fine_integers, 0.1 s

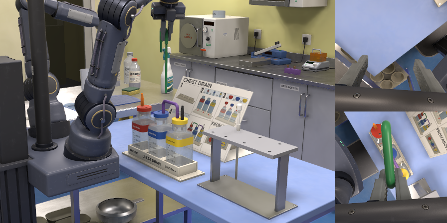R 380 -164 1346, 12 26 -96, 91 -42 0, 11. L 381 254 1142, 0 0 -100, -72 -69 0, 74. Base. Camera -694 -1498 1534, 61 75 -26, 78 -63 1
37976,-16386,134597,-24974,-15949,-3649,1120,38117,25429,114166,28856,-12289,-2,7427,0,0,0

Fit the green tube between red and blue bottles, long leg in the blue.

38546,-12678,134523,-22526,-18782,-3398,719,38150,25433,114149,28851,-12288,-10,7427,1,0,0
